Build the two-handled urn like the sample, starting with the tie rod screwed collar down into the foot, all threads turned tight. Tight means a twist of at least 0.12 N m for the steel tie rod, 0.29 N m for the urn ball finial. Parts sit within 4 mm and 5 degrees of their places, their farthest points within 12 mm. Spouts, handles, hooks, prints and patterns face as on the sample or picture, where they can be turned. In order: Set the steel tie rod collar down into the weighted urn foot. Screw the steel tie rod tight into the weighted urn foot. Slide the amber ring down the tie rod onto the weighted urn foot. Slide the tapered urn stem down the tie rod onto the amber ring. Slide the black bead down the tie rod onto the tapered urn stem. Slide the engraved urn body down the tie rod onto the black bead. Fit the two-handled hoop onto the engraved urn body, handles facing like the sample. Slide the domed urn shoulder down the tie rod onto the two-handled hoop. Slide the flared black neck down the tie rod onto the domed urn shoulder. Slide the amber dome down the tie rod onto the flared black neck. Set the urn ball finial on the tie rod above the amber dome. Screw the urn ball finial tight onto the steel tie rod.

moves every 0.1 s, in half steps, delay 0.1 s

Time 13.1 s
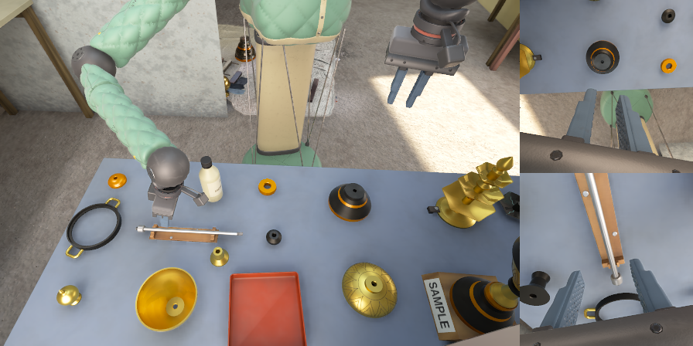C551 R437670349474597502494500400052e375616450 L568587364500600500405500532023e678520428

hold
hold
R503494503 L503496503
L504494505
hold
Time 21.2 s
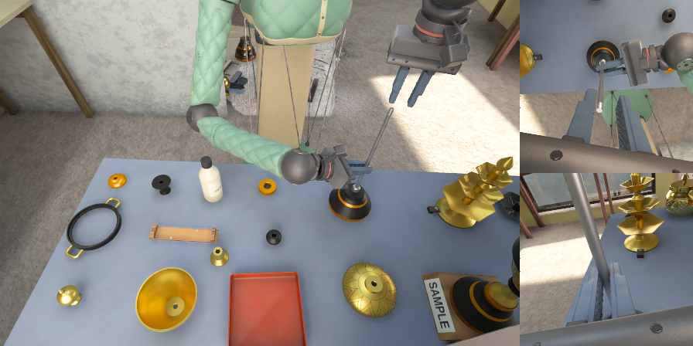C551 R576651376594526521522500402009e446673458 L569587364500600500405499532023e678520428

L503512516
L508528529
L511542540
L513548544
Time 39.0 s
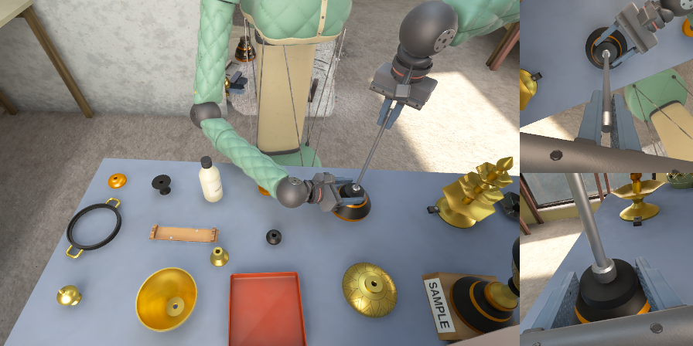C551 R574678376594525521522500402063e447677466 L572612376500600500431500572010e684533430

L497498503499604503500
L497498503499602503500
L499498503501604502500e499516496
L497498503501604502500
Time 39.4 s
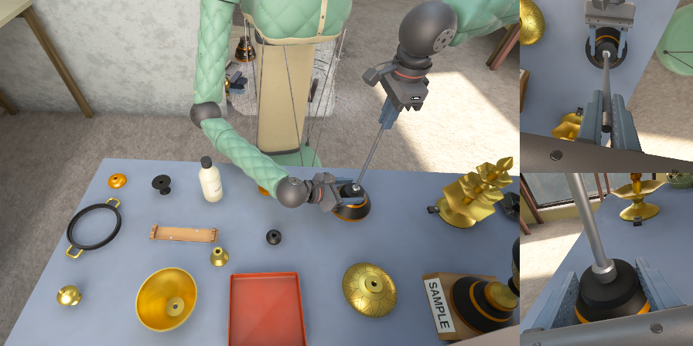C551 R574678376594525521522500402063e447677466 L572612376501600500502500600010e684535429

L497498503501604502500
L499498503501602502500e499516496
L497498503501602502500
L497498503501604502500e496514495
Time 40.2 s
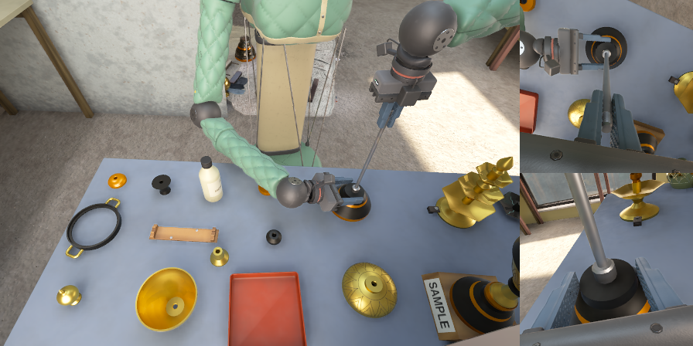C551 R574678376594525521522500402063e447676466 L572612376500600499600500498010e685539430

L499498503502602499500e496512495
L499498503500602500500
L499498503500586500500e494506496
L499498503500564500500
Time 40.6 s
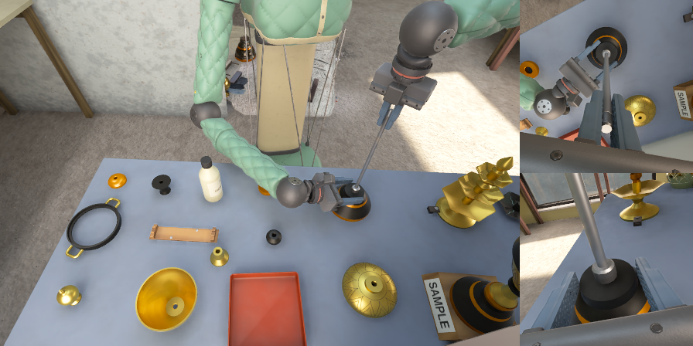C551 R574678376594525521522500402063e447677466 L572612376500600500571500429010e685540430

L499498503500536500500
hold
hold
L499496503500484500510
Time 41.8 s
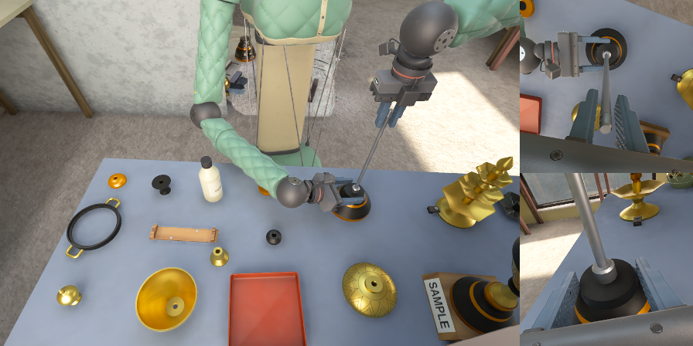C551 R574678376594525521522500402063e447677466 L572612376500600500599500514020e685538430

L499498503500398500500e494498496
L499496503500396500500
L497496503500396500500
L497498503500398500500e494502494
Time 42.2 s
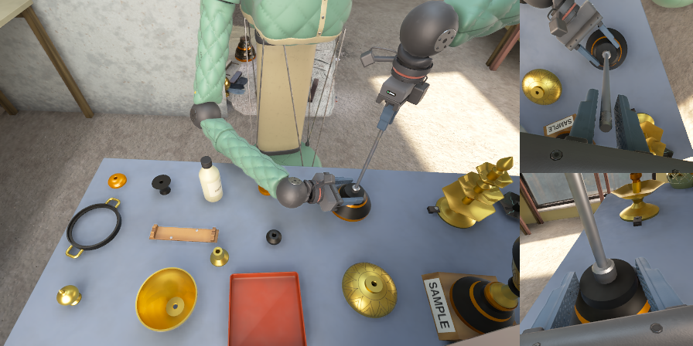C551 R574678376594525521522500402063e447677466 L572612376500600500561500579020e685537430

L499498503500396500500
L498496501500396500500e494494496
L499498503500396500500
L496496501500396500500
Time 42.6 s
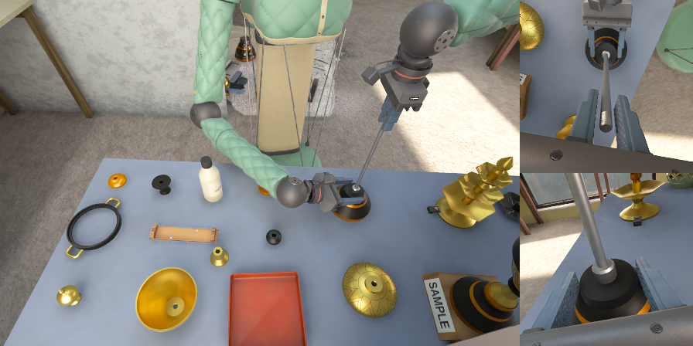C551 R574678376594525521522500402063e447677466 L572612376500600500497500600020e685535430

L496498501500396500500e494500494
L498498501500396500500
L499496503500396500500e494496496
L499498503500396500500
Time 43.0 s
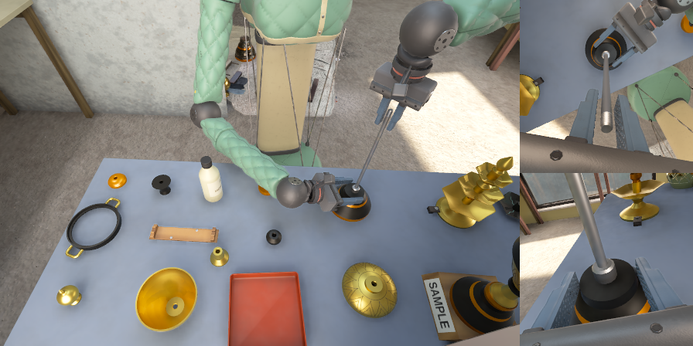C551 R574678376594525521522500402063e447676466 L572612376500600500421500561020e684534430

L499498503500398500500e492492496
L499498503500398500500
L497494503500396500500
L497496503502396499500e491496492
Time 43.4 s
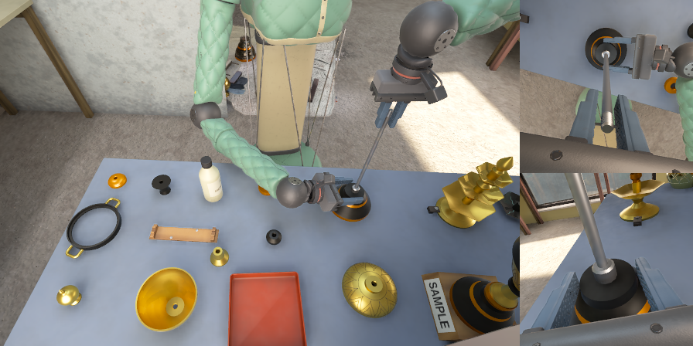C551 R574678376594525521522500402063e447677466 L572612376500600500401500487020e684531430

L498498501502398499500
L498498501500396500500
L499498503500398500500e495492497
L499496503500398500500
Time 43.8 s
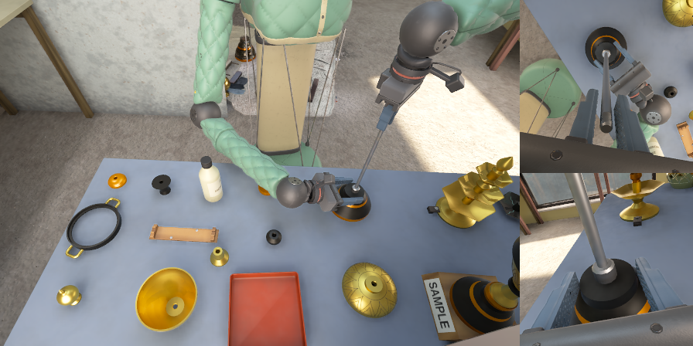C551 R574678376594525521522500402063e447677466 L572612376500600500431500427020e683530430

L499496503500398500500
L499498503500414500500
L498498501500436500480
L496498501500478500500e491498492
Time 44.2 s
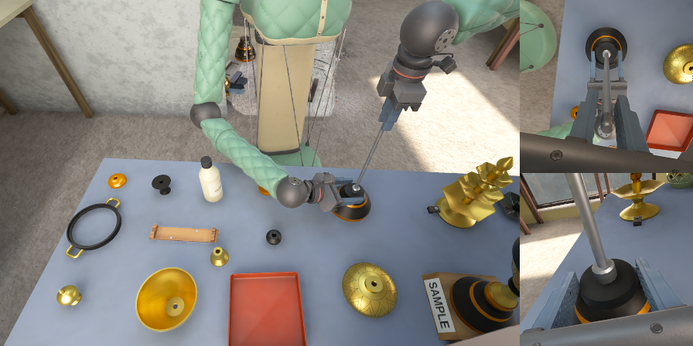C551 R574678376594525521522500402063e447677466 L572612376499600500503500400020e683528430

L499498503500522500500
L499498503500562500500
L499498503499590498500
L499498503499600498500e496514493
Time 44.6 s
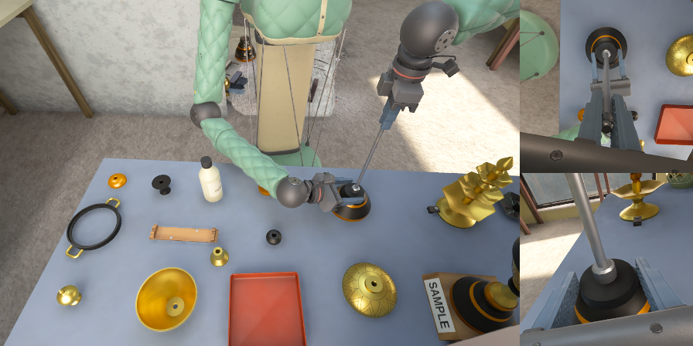C551 R574678376594525521522500402063e447677466 L572612376499600500478500403010e683528430

L499498503500604500500
L497498503500604500500
L499498503498604501500e498516494
L499498503498602501500
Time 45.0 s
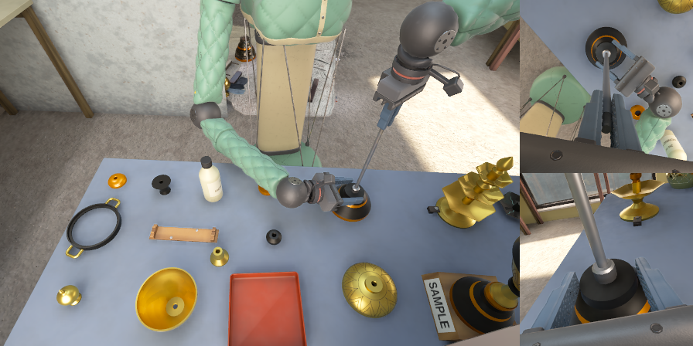C551 R574678376594525521522500402063e447677466 L572612376500600501415500447010e683530430

L497498503498604501500
L499498503498602501500e499514496
L499498503498604501500
L497498503498602501500
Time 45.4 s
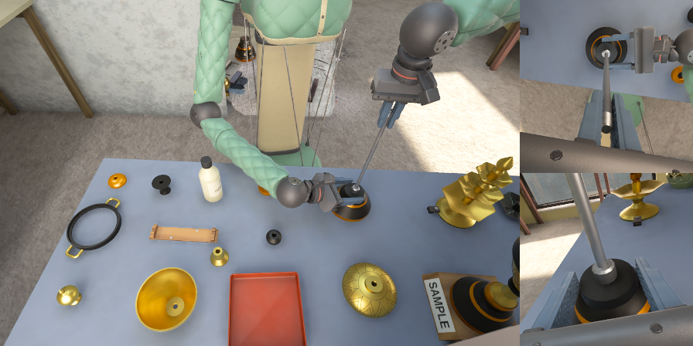C551 R574678376594525521522500402063e447677466 L572612376500600501403500523010e684532430

L499498503499602503500e499516496
L499498503499602503500
L497498503499602503500
L499498503499604503500e499518496
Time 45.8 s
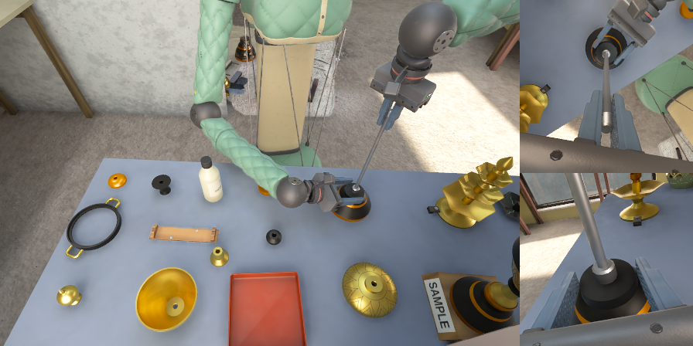C551 R574678376594525521522500402063e447677466 L572612376500600500438500579010e684534429

L499498503499602503500
L499498503501604502500e499516496
L499498503501604502500
L499498503501602502500e499510498
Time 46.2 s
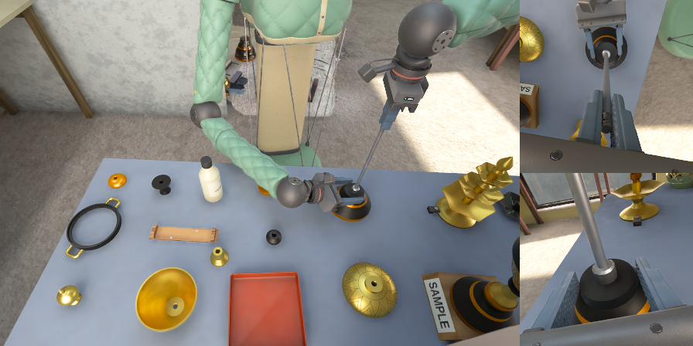C551 R574678376594525521522500402063e447677466 L572612376501600500522500598010e684536429

L499498503501604502500
L499498503501602502500
L499498503501600502500e499514496
L499498503501602502500
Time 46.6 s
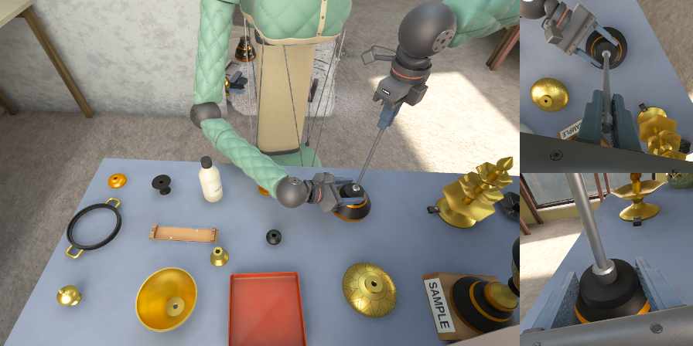C551 R574678376594525521522500402063e447677466 L572612376500600500579500561010e685537430

L499498503503602501500
L499498503503604501500e496514495
L499498503502602499500
L497498503502602499500
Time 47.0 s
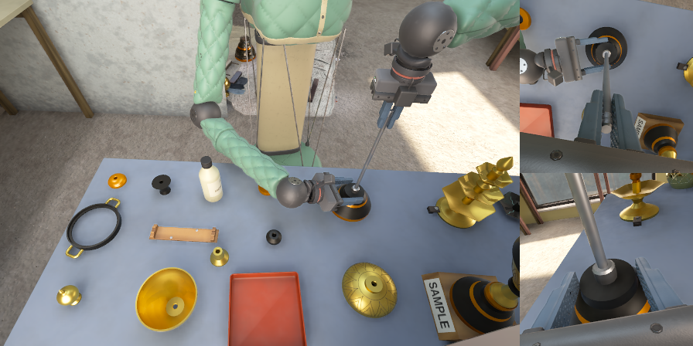C551 R574678376594525521522500402063e447677466 L572612376500600499599500488010e685539430

L499498503502602499500e496508495
L499498503502586499500
L499498503500566500500
L499498503500536500500
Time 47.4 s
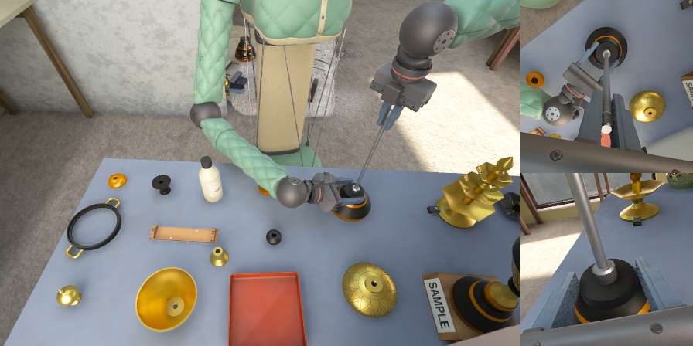C551 R574678376594525521522500402063e447677466 L572612376500600500566500425010e685540430

hold
L499498503500502500500
hold
L497498503502498499510
L497498503502484499500
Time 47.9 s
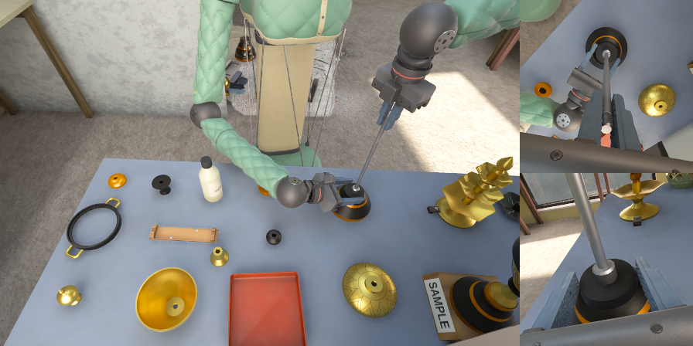C551 R574678376594525521522500402063e447677466 L572612376499600500553500415010e685540430

L499498503500464500500
L499496503500434500500e494498496
L499496503500408500500
L496496501500398500500
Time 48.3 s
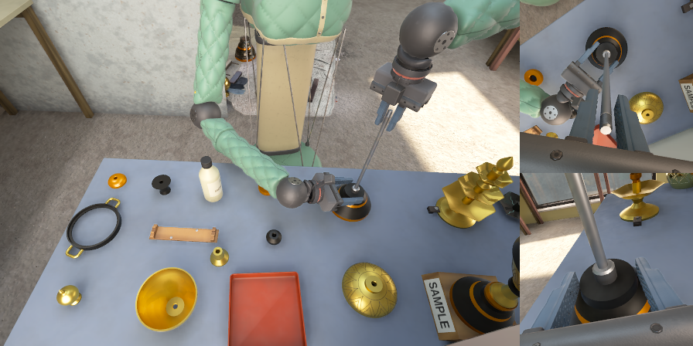C551 R574678376594525521522500402063e447677466 L572612376500600500575500434020e685540430

L497498503502396499500e494500494
L499498503502394499500
L498496501500394500500e494496496
L499498503500394500500
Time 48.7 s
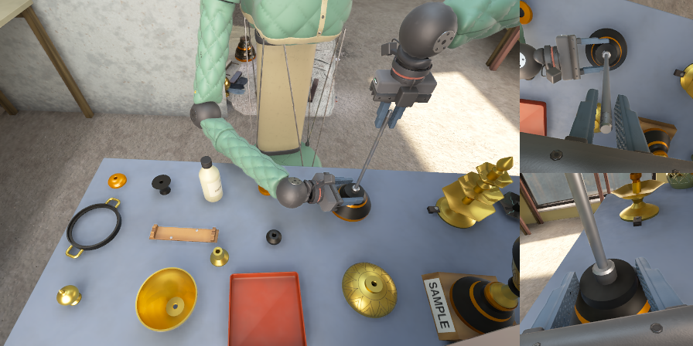C551 R574678376594525521522500402063e447677466 L572612376500600500600500506020e685539429

L499496503500396500500
L497498503500392500500e494496496
L497498503500392500500
L499496503500392500500
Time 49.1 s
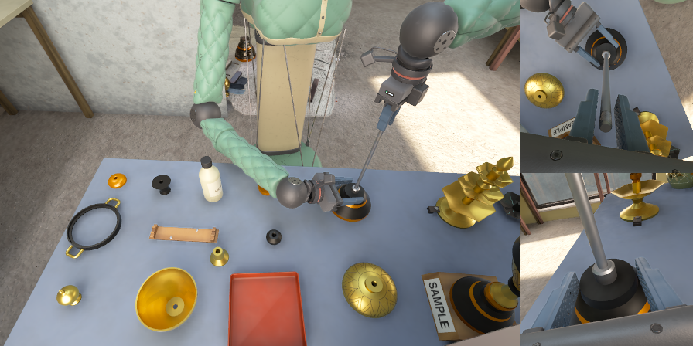C551 R574678376594525521522500402063e447677466 L572612376500600500572500569020e685537430

L499496503500394500500e494496496
L498498501500396500500
L498498501500394500500
L499498503500394500500e494498496
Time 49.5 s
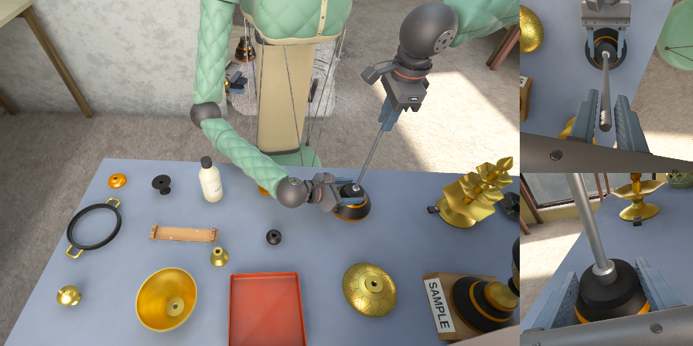C551 R574678376594525521522500402063e447677466 L572612376500600500500500600020e684535430

L497496503500396500500
L497496503500392500500
L499498503502392499500e491500492
L498498501500394500500
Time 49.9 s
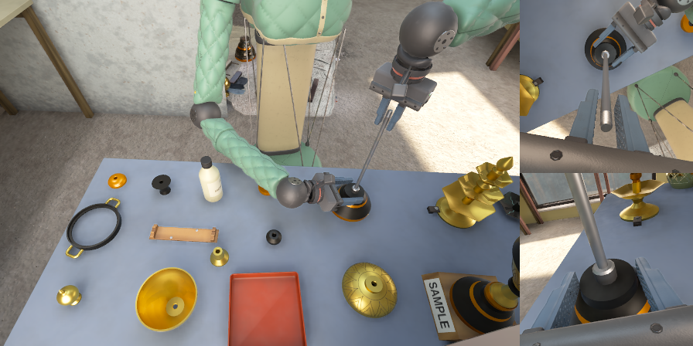C551 R574678376594525521522500402063e447677466 L572612376499600500421500561020e684534430

L498498501500396500500e492494494
L499498503500394500500
L499494503500396500500
L499496503500410500500e492498494
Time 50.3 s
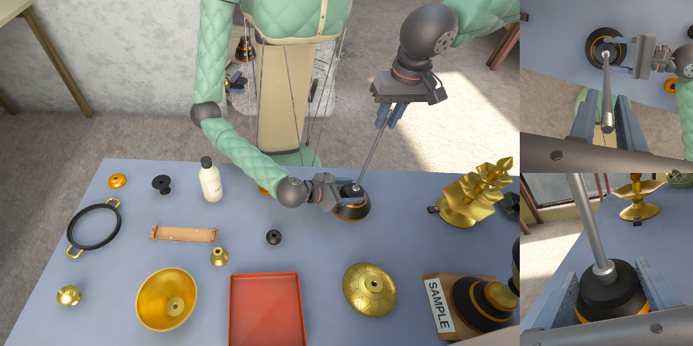C551 R574678376594525521522500402063e447677466 L572612376499600500401499486020e684532430

L498498501500434500480
L497498503500478500500
L497498503502522499500
L499498503500564500500e494508494
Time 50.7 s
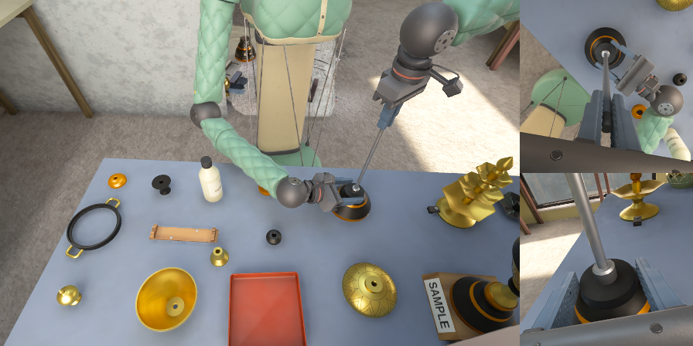C551 R574678376594525521522500402063e447677466 L572612376499600500418499442010e684531430

L499498504500592500500
L499498503500604500500
L499498503500604500500
R499496503500500500500 L499498503500490500500e494506494
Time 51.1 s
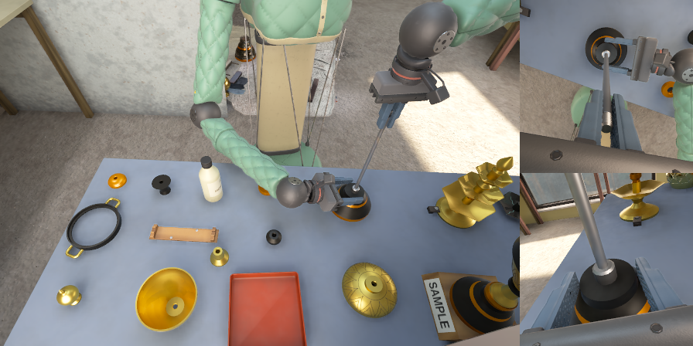C551 R574678376594525521522500402063e447677466 L572612376500600500400500501010e684532430

hold
hold
hold
hold
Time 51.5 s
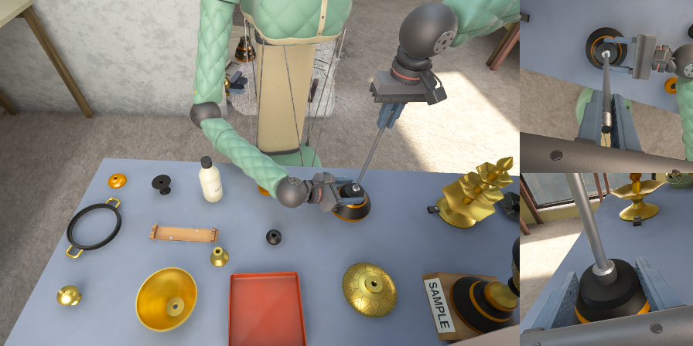C551 R574678376594525521522500402063e447677466 L572612376500600500400500497010e684532430

L497498505498516501500
L497498505498538501500
L497498503498568501500
L497498503500592500500e498516494
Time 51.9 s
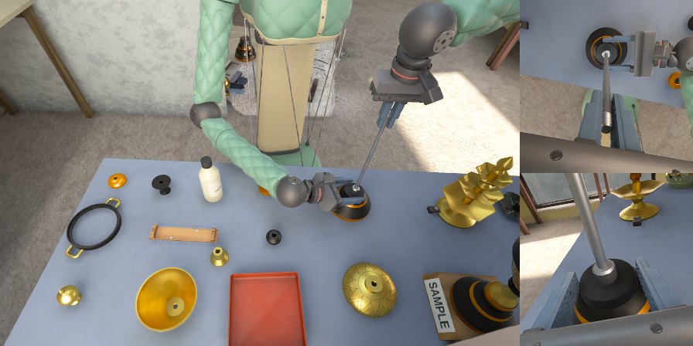C551 R574678376594525521522500402063e447677466 L572612376500600500400500510010e684532430

L499498503500588500500
L499498503498570501500
L497498503501542502500e496508495
hold
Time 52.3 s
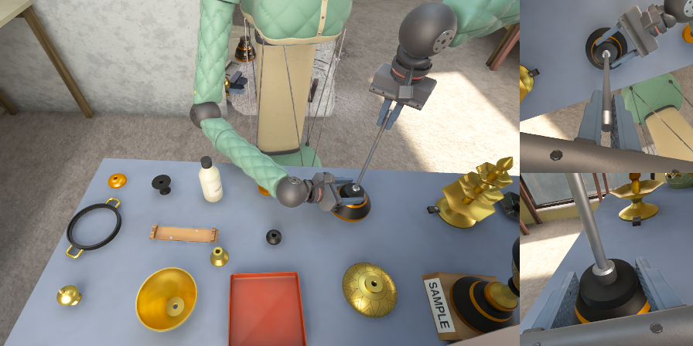C551 R574678376594525521521500402063e447677466 L572612376500600500423500564010e684534430

L496498501500504500500
hold
R499496503500498500515 L496498501500502500510
L497496503
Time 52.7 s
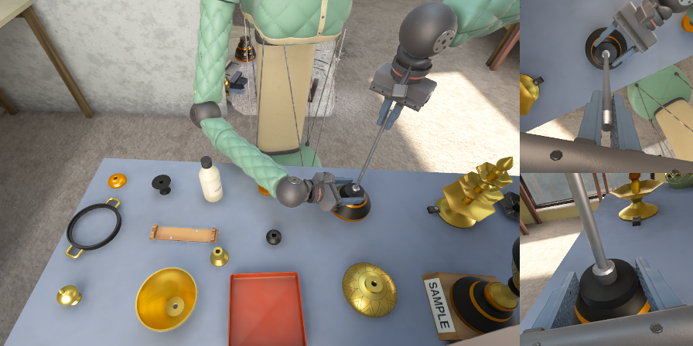C551 R574678376594526521521500402063e447677466 L572612376500600500428500569010e684534430

R499496503499498498518 L497496503500500500510
hold
R499496503
hold
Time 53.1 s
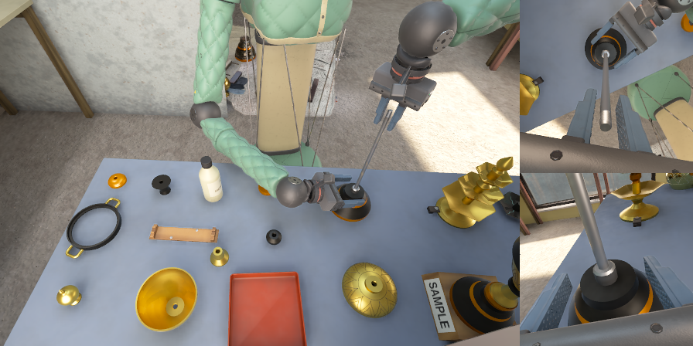C551 R574678376594525521522500402081e447677466 L572612376500600500428500569023e684534430

R494496500 L498496501500502500500
R473492494 L498496501500514500500
R448486490 L499498503500530500500
R432484487 L497498503498556501500
R435484488498502501500 L497496503498580501500
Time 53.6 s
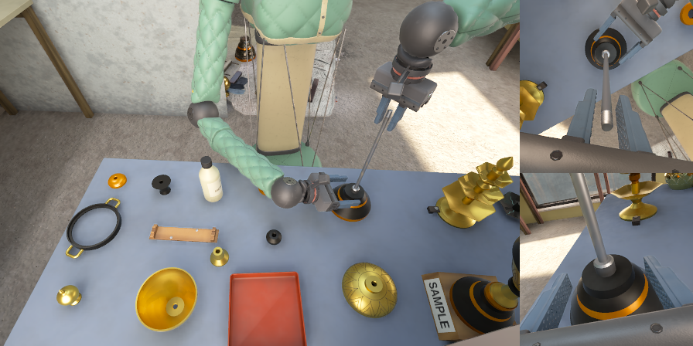C551 R568677375594525521522500402081e444676466 L572612376500600500436500577023e684534430

R452488489485506501500 L497496503500590500500e494510494
R470490491470512499500 L499498503500590500500
R472494490454518502500 L498498501500594500500
R470492491445522506500 L499496503500592500500e496512493
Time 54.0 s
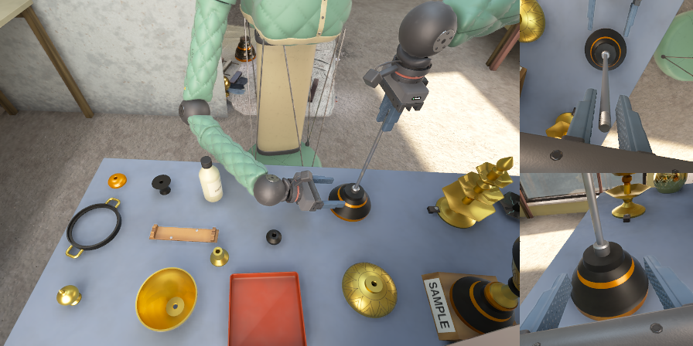C551 R557675372595527513517489402081e436675469 L572612376500600500496500600023e685536430

R468492492440522509500 L499496503500592500500
R468494494442520515500 L499498503500586500500e496508495
R466494494441520519500 L501500502500576500500
R467492496442518521500 L501496502500562500500
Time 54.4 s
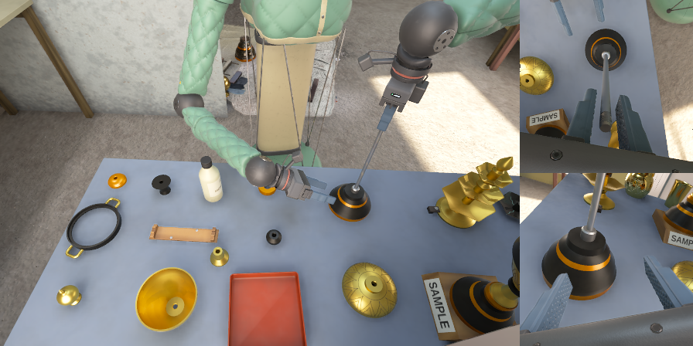C551 R551674370593534485505449414081e428676480 L572612376500600501560500580023e685537430

R468492500445516525500 L499488503500548500500
R470492504447516530500 L499478503498542501500
R470492506448514534500 L499462503498538501500
R471492508449512538500 L501452502500538500500e496480499
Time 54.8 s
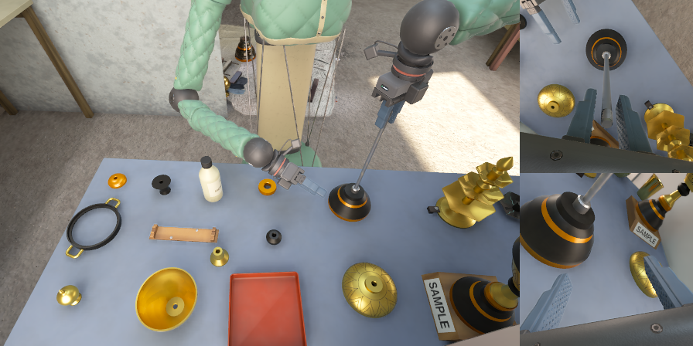C551 R544672369582539458509419443081e423676490 L572610376499600500587500550023e685537430

R470494510452510541500 L501444502500538500500
R470494510454508547500 L499438503500534500500
R471494514458506550500 L494436500504512505500
R472494516462506551500 L488436496509490514540
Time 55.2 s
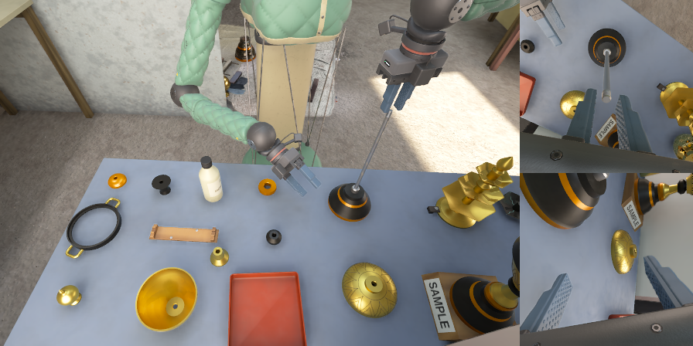C551 R538672371567542439530409470081e422678500 L572600376499600500596501527023e685532431

R472496518465504554500 L479446488513476519540
R472494518468502555500 L470466480515472520534e487508487
R473496520473498558500 L458494470517472520500
R473496520475496559500 L447520461517472520500
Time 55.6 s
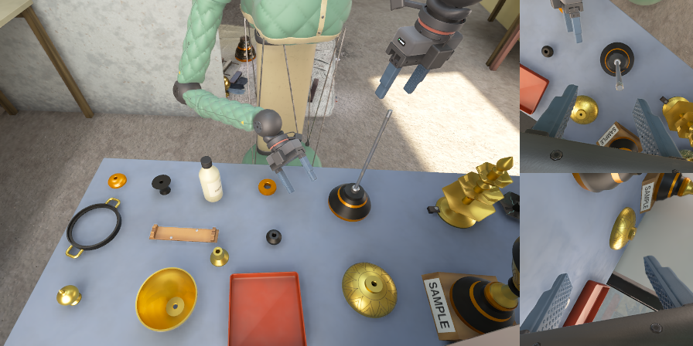C551 R531671375545546423567426496081e423679506 L568588373486599508592510537063e685531431

R473496520480494559500 L439546457517472520500
R474498523483494563500 L437564456516474518500
R477498525487492561500e470480459 L439574457514478516500e455564460
R477496525489488563500 L443582460514480516500e451568459
